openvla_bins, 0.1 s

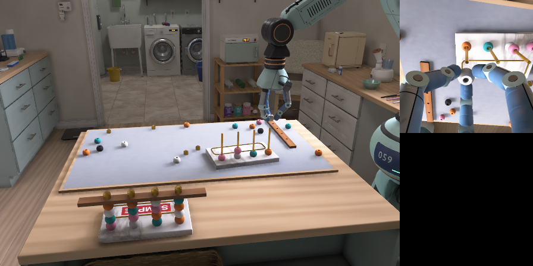R 219 -54 1065, 1 93 38, -96 -10 25, 18, tips 0 -17 146, 15 9 147, -15 9 147. Base. Camera 516, -1 -92 -38

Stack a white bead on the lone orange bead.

128 130 128 128 128 128 5 128 128 128 128 128 128 128 128 128 128 128 128
